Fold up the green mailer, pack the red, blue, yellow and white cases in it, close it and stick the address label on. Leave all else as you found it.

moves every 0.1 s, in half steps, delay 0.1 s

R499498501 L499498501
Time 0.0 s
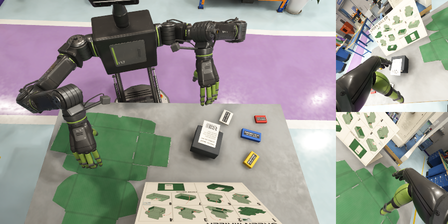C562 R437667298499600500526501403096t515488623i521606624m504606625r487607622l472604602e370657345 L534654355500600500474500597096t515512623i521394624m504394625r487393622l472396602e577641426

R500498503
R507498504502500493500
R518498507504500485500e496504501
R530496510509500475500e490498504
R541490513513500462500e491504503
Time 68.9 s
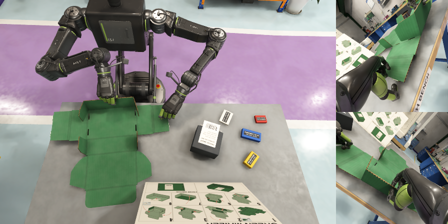C562 R437695364502599486512486402000t518537605i519551608m506544565r490541558l479540553e359675398 L501713355486597481560524577029t516484607i516423608m506457574r490460566l478461560e564669445

Rt502514492r499501498 L456496498
R497500503e497496500 L456498498
R498516507e499502501 L473496498
R500532511500500500500i503486490r500502499l500501500 L484494501
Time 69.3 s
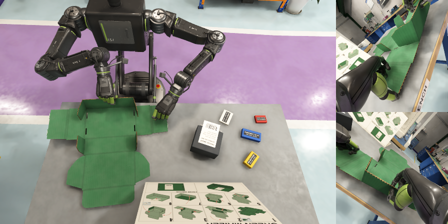C562 R436697365502599486512486402000t518537606i519551608m506545563r490542556l478541551e358674398 L493713354486597481560524576029t515484607i516423608m506457574r490460566l478461560e562669440

R500538517 L491488503t501499500
R500536517 L490478501
R500522511 L487466501t502499500
L482456501t503500500
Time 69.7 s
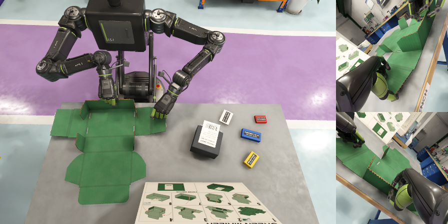C562 R436703367502599486511486402000t518537606i519551608m506545563r490543556l478542551e357678399 L492710354486597481560524576029t514483607i516423608m506457574r490460566l478461560e562668439

L473452498
L466448497500500500500t504500500
L458448497t504499499
L459452498
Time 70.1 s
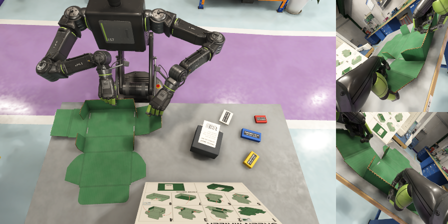C562 R436703367502599486512486402000t518537606i519551608m506545563r490543556l478542551e357679399 L486699353485597481560524576029t516484607i516423608m506457574r490460566l478461560e560666436

L501466501
L548484506t502499499
L575492508
Rt501511494i502489492 L573492509
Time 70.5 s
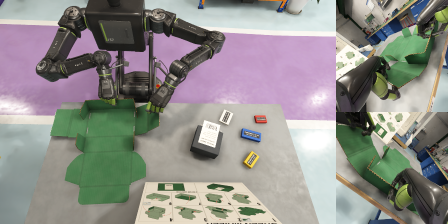C562 R436703367502599486512486402000t518537606i519551608m506545563r490543556l478542551e357678399 L490694354486597481560524576028t518483606i516423608m506457574r490460566l478461560e560665436

Rt501504499i501496498 L545494506t499501500
R500506503t500499500i500501500 Lt498501500
Rt499496500i499503500
Rt500494500i499505500
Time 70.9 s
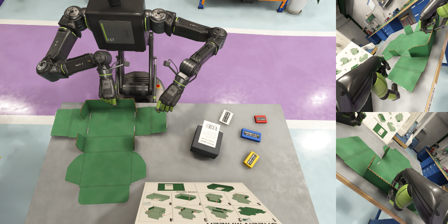C562 R436703368502599486512486402000t518536606i520552608m506545563r490543556l478542551e357679399 L499693355485597481560524576029t517483607i516423608m506457574r490460566l478461560e563665442

Rt500489500i498514500m500499505r500498504l501498502
Ri498511500m500498507r500499503l500499503
Rt499496501i499507500m500499507r500498507l501498506
R499494501t500502501m500500506r500499504 L497496503
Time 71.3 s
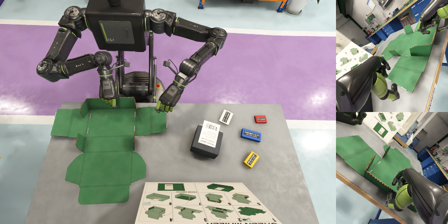C562 R436704368502599486512486402013t518526606i518565608m506543569r490542559l478540554e358679399 L499693355485597481560524576029t516483607i516423608m506457574r490460566l478461560e563665442

R499472501t500504500l500500503 L496486501
R497448503m500501503r500500502l500500502 L492476500
R497438503 L489470500
R499444501r500500502 L490472501
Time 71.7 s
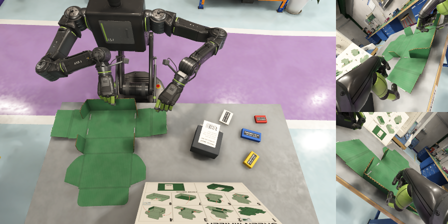C562 R436697368502599486512486402010t518529606i517565608m506544574r490541564l478539558e358676398 L498690355485597481560524576029t516483607i516423608m506457574r490460566l478461560e563664441

R499464501r500500502l500500501 L493482501
hold
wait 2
Rl501500500
hold
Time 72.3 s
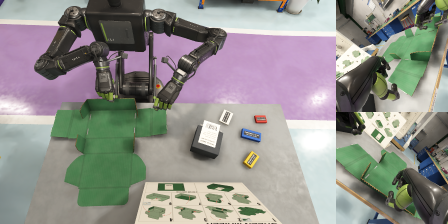C562 R436691368502599486512486402010t517530606i517565608m506544574r490541566l479539559e360672397 L497687354485597481560524576029t516483607i516423608m506457574r490460566l478461560e562663440

R496498501 L499498504
hold
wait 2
B503497504
B509489515
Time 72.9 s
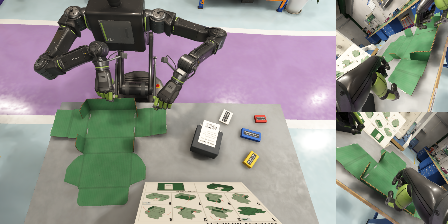C562 R436691367502599486512486402010t517529606i517565608m506544574r490541566l479539559e359672397 L497687355485597481560524576029t516483607i516423608m506457574r490460566l478461560e563663440

R496500499 B516482526
B516482526
B509489514
hold
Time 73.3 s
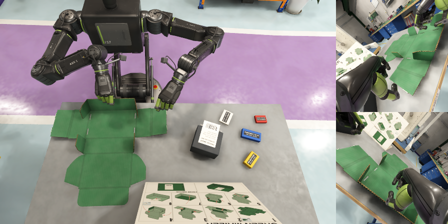C562 R436691362503599487518486403010t517529606i517565608m506544574r490541566l479539559e358672387 L498687353487597480555524580029t516483607i516423608m506457574r490460566l478461560e559663442

hold
hold
hold
hold
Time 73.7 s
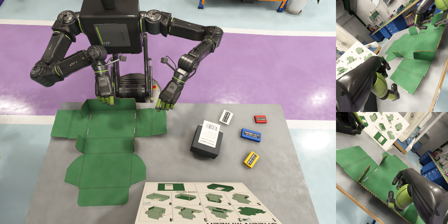C562 R437690362503599486518486403010t517529606i517565608m506544574r490541566l479539559e359672386 L499687354486597480554524580029t516483607i516423608m506457574r490460566l478461560e558663443

hold
hold
hold
hold
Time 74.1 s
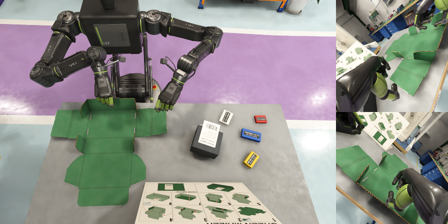C562 R437691362503599487518486403010t517529606i517565608m506544574r490541566l479539559e358672386 L498687353487597480555524580029t516483607i516423608m506457574r490460566l478461560e558663443

hold
Lt500502503i500498504m500500503r500500501
Lt502508512i500489514m499500518r500502510l501501503
Lt500517516i502478516m498481540r498492536l501501522
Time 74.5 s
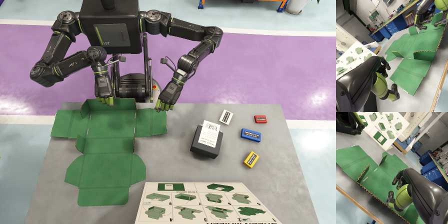C562 R437691362503599487518486403010t517529606i517565608m506544574r490541566l479539559e358672386 L498687353487597480555524580034t517486612i516418615m506458581r490461569l479461560e558663443

Lt498524512i503477510m498450545r496462552l498480545
Lt500519505i505489503m499441529r495436541l491446541
Lt500510500m500458509r499444517l492441519
Lt499504499i502498500m500481500r502475501l496462499
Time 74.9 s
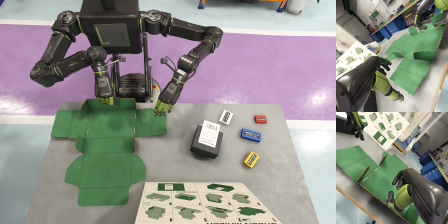C562 R437691362503599487518486403010t517529606i517565608m506544574r490541566l479539559e358672386 L498687353487597480555524580096t517510624i521397625m504399626r486404623l472414609e558663443

Lm500494499r502490498l501485495
Ll501491496
Ll500494497
Rt500497504i499503505m500500503r500499501 Lr500498500
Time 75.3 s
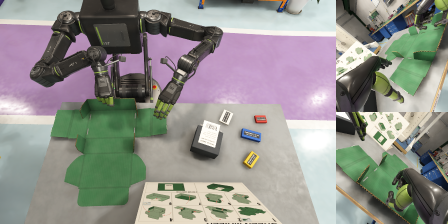C562 R437691362503599487518486403010t517529606i517565608m506544574r490541566l479539559e358672386 L498687353487597480555524580096t515512623i521396625m504394625r488394622l473398604e558663443

Rt500488513i499514514m499500517r500496510l500499504
Rt502473518i501529517m497519540r499505535l501499522
Rt499469513i504533509m498550545r496538552l497520544
Rt498473504i505520502m499559530r498566541l493555540
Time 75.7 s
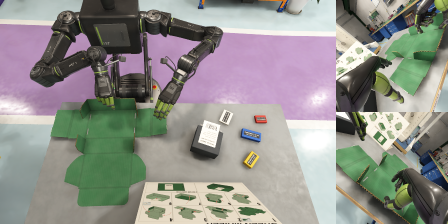C562 R437691362503599487518486403046t519510623i517590626m505553607r489540592l480537575e358672386 L498687353487597480555524580096t515512623i521396625m504394625r488393622l472396602e558663443

Rt497486499i503510498m500535510r499558517l492562517
Rt498493498m500518500r500526501l497539499
Rr500510498l499517494
hold
